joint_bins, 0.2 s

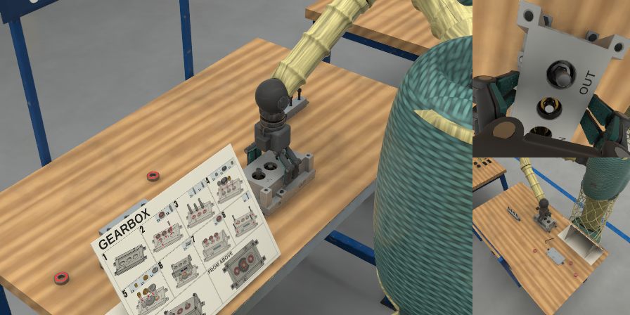R joints 108 51 43 123 81 56 -12, 579 -251 54, -1 0 -100, -99 14 1, 108. Torso joints 810. Base. Camera -146 1079 1242, 43 -68 -60, -85 -52 -2

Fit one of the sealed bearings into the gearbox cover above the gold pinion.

134 130 129 131 133 131 126 246 128 128 128 128
